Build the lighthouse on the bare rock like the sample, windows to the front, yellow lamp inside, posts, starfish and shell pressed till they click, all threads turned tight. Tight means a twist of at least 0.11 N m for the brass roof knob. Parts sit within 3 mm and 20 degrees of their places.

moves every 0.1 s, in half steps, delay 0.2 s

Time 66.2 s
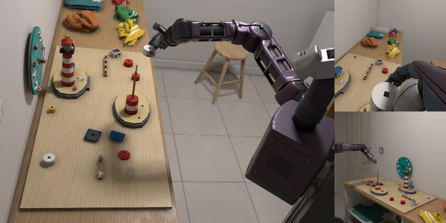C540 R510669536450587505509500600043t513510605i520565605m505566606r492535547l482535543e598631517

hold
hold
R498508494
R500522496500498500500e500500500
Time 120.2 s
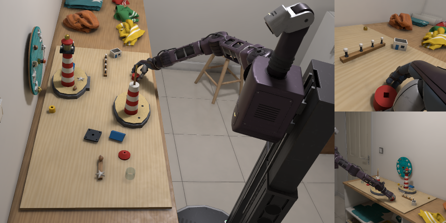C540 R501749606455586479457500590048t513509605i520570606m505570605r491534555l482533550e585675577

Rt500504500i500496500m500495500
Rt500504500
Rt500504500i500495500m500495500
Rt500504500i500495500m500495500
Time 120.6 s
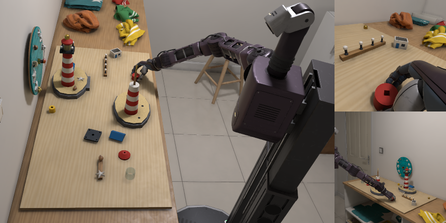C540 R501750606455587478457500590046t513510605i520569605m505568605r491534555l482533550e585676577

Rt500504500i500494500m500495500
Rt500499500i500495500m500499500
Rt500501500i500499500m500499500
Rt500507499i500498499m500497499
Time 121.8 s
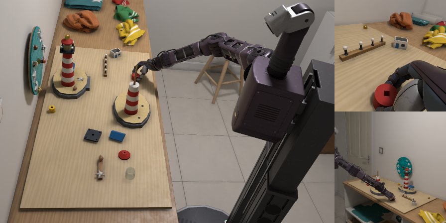C540 R501750606455587478457500590034t513515604i520561605m505562605r492534552l483533547e585675577

R501492497
R501478497r500501498l500501498
R500458493500498500500
R500438486500494500500e519454519
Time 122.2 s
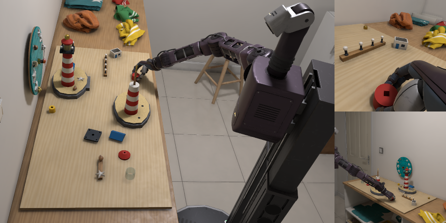C540 R501749606455587478457500590034t513515605i520561605m505561605r492534549l482533544e585674578

R501422468500488500500e526444521
R502416444500478500500r500501499l500501499
R502414425500470500500
R499414417500464500500
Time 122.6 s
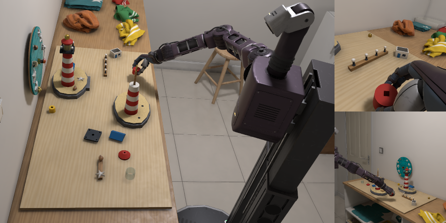C540 R501735600457587475450500587034t513515605i520561605m505561605r492535548l482534543e590665581

R498416413500462500500
R498416413500462500500
R500416412500462500500
R497416411500462500500
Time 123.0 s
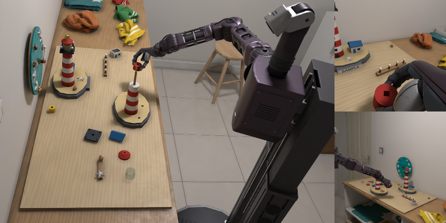C540 R501719584464587466431500572034t513515605i520561605m505561605r492535547l481535542e596657584

R497414411497462499500
R496414410497462499500
R497414411500462500500
R497414411500462500500
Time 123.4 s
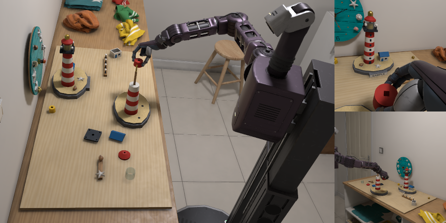C540 R501702567474586457415500553034t513515605i520561605m505561605r492535547l482535542e598652584

R498420416500464500500e482468495
R498426423500468500500
R499442439500476500500
R501460457499482498500
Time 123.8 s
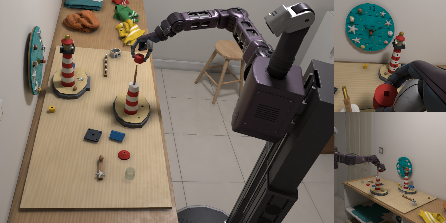C540 R501688552483587453406500533034t513515605i520561605m505561605r492535547l482535542e596648584

R500478474
R500490488500496500500
hold
hold
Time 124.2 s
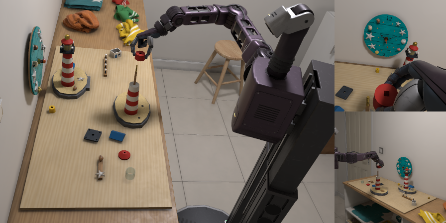C540 R501681544489587452403500523034t513515605i520561605m505561605r492535547l482535542e592644583

R502498499498500501500
hold
R501500497500500500500
R500500496
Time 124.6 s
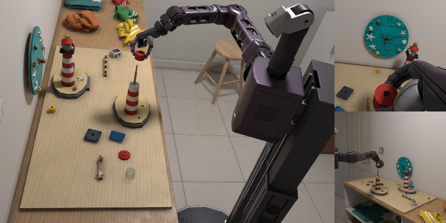C540 R501681545488586451403500523034t513515605i520561605m505561605r492535547l482535542e593645583

R499502487
R496502476
R492506462
R489510457502502499500
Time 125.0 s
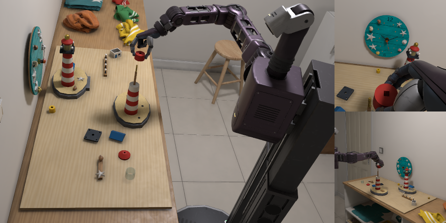C540 R501681543489587451403500523034t513515605i520561605m505561605r492535547l482535542e592645583

R493518467
R498524482
R501530494
R502534499
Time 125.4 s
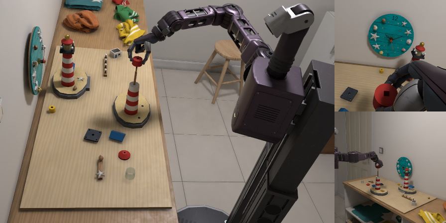C540 R499685537489587452403500524034t513515605i520561605m505561605r492535547l482535542e588645582

R501538497
R501540497
R501546497
R502556499
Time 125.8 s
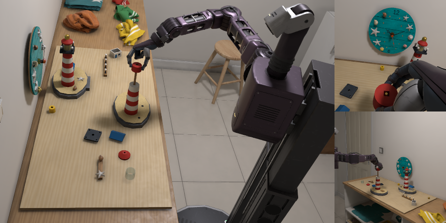C540 R499692537489587452403500524034t513515605i520561605m505561605r492535547l482535542e587647582

R501564497
R501564497e492518498
R501548497
R501532497t502510498i499495499m500495499
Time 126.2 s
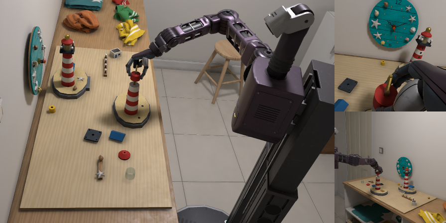C540 R499702537489587452403500524034t513515605i520561605m505561605r492535547l482535542e586651582

Rt501503500i500498500m500498500
Rt500499500i500501500m500501500
Rt499497500i500503500m500503500
R501500497t499495500i500505500m500505500
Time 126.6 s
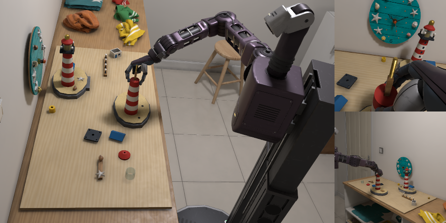C540 R499708537489587452403500524036t514514605i520562605m505562605r492535547l482535542e585653581

Rt499491500i500510500m500510500r500498502l500499503
Rt500494500m500508500r500499505l500499502
Rt500497500r500499505l501498505
Rm500501500l500499502
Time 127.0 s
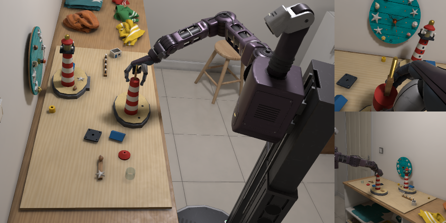C540 R499708537489587452403500524052t513506605i520571606m505571605r492534550l481534544e585653581

Rt500501500i499500500r500500502
Rr500500502l500500501
hold
Rr500500502
Rl501500501
R502494503l500500501
R504488509l500500501
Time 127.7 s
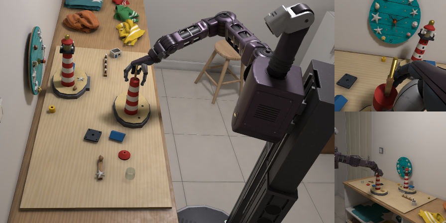C540 R499708537489587452403500524053t513506605i520572605m505572605r492534555l482533548e585653581

R508474519l500500502
R508458523
R505442511503500501500
R499432484506500498500
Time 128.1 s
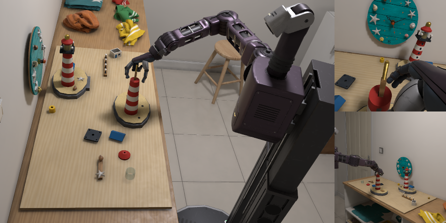C540 R500705540489587452403500524053t513506605i520572605m505572605r492534555l482533550e587652582

R491426453508498497500t500491500i500509500m500510500
R485418433511498498500e462456486
R481418422511498498500
R478422414512498497500m500502500
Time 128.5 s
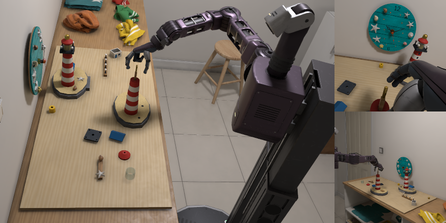C540 R499690534490589456403500523067t513500605i520579606m505579605r492534555l482533550e585645581

R472444416514496496500
R466474422515496497500t500499500
R459514433515498497500
R455550446515498497500
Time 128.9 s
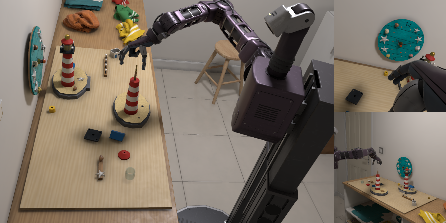C540 R493679519493593464402500521071t513497605i520581606m505582605r492534555l482533550e571637574

R454580458515498497500e433518455
R456596469513498499500
R459604477511498498500
R460606483509498499500
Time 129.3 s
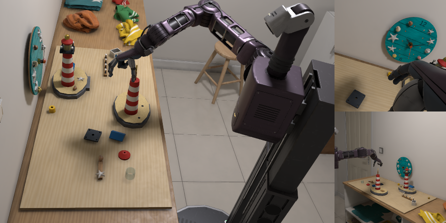C540 R484692511495596474402500520072t513497605i520581605m505582605r492534555l482533550e557640565

R461606484510498501500
R460606483512498500500
R460606483512498500500e459552448
R460608483511498498500
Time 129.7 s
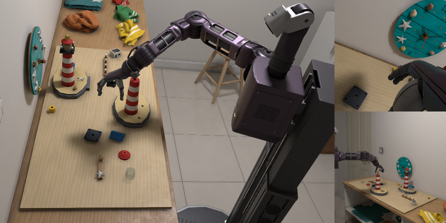C540 R477710508496598479402500519072t513497605i520581605m505582605r492534555l482533550e551648559

R463602483511498498500
R466596484510498501500
R472574487508500502500
R480552491506500501500
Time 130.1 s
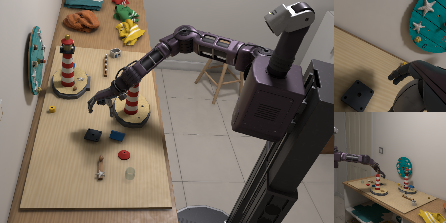C540 R468733505499599487401501517072t513497605i520581605m505582605r492534555l482533550e542663545

R491528497
hold
hold
hold
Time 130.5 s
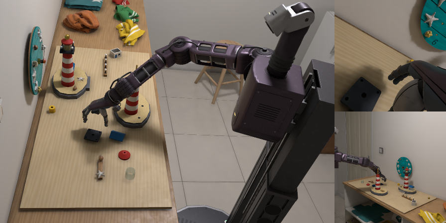C540 R466741504498599489401500517072t513497605i520581605m505582605r492534555l482533550e540668540

R501498497
R501500497
R499504491
R499510484
R496522472
R496530464
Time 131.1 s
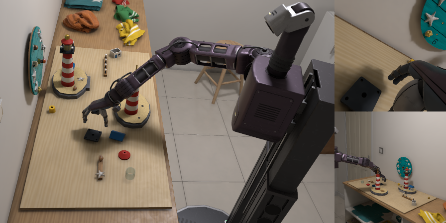C540 R465741504498599489401500517072t513497605i520581605m505582605r492534555l482533550e540668539

R497536466
R499534477t500503500i500498500m500497500
R501530487t500504501m500498500
R501522494t500502500m500498500
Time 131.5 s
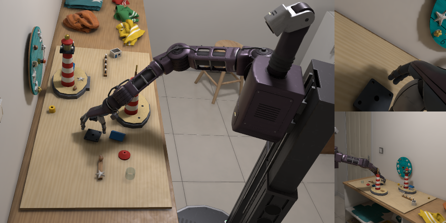C540 R464747497498599489401500517072t513497605i520581605m505581605r492534555l482533550e539674532

Rt500504500i500498500m500498500
Rt500500499i500499500m500499500
Rt500503500i500497500m500497500l500500499
R502500499t500502500i500496500m500495500l501500500
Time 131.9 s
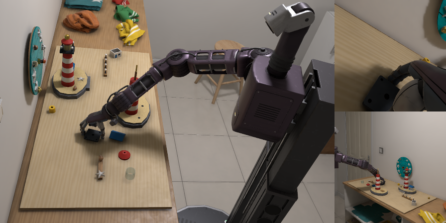C540 R464751497498599489401500517064t513502605i519578605m505578605r492534555l482533550e539676530

Rt500504500i500496500
Ri500496500m500495500
Rt500503500i500496500m500495500
Rt500503500i500496500m500495500
Rt499500500i501500500m500499500
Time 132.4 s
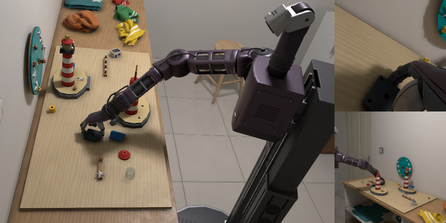C540 R464751497498599489401500517055t513504605i519572605m505573605r492534555l483533550e539676530

Rt500506500i500498500m500498500r500500499l500500499
Rt501513500i500496500m500495499r500500497l500500498
Rt501516499i499493500m500493499
Rl500500498
Rt501515499i499492500m500491499r500500498l500500498
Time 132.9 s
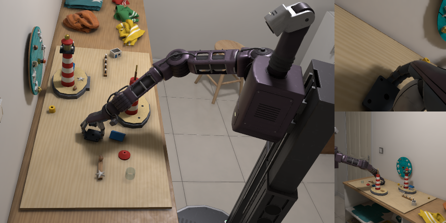C540 R464751497498599489401500517054t513506605i520572605m505572605r492534554l483533549e539676530

Rr500500498
Rr500500498l500500498
Rr500500498
hold
Rr500500498l500501498
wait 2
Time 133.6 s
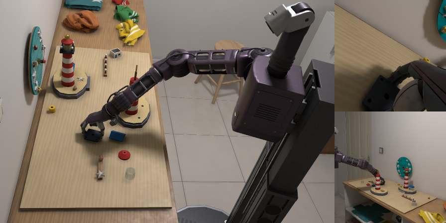C540 R464751497498599489401500517053t513507605i519572606m506572605r492534549l482534544e539676530

R503500498r499501499l500501499
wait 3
R502488499r500501499e495498510
R502472499
R505448504
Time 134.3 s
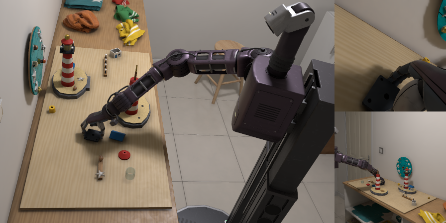C540 R465751497498599489401500517053t513506605i519572606m506572605r491535548l482535543e539676531

R508428509500498500500
R517414522500496500500
R526406536500492500500
R532402546502490499500e529428574
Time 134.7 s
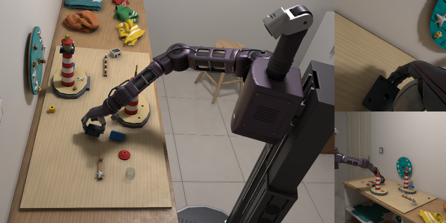C540 R466741498498599489401500516053t513506605i519572606m506572605r491535547l482535543e539669539

R535402551502490499500e534426571
R537402550500490500500e538430566
R537400550499490498500
R538400552499490498500
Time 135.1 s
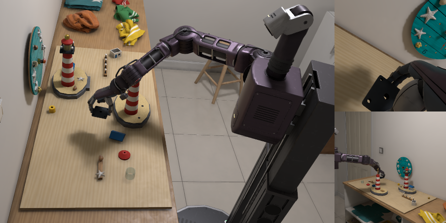C540 R472722508498599490401499510053t513506605i519572606m506572605r491535547l482535543e546655553

R535402551502490499500
R535402551502490499500
R535400551500488500500e556448542
R536402553499488498500
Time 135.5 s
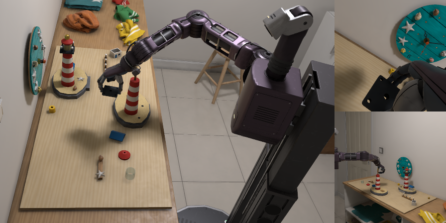C540 R479703518499599490400500504053t513506605i519572606m506572605r491535547l482535543e556644564

R540406555500490500500
R545426562500490500500
R550448570500490500500
R551480574501490497500
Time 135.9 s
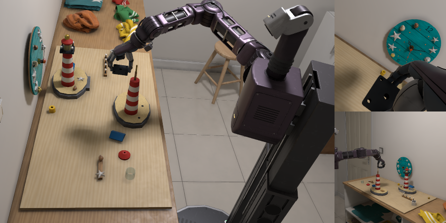C540 R485686527500599489400500497053t513506605i519572606m506572605r491535547l482535543e565638570

R550502570502490499500
R538512552
R524510534500496500500
R511504514
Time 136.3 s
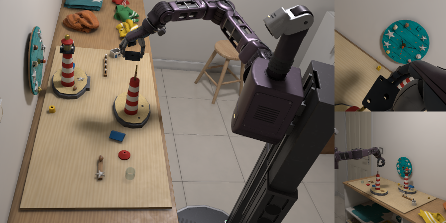C540 R496681543501599490401500490053t513506605i519572606m506572605r491535547l482535543e581640579

hold
R501500497
hold
hold
